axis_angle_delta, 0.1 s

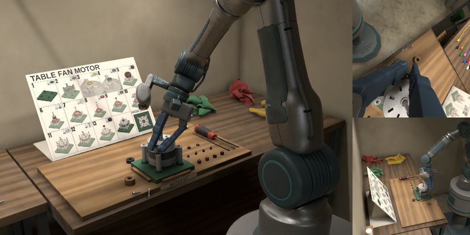R 438 110 116, -3 54 -84, 76 56 33, 10. Base. Camera -441 611 579, 78 -51 -35, -56 -83 -2

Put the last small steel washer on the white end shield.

position: -0.1 0.0 -0.7; gripper: 0.8
base: 0.0 0.0 0.0
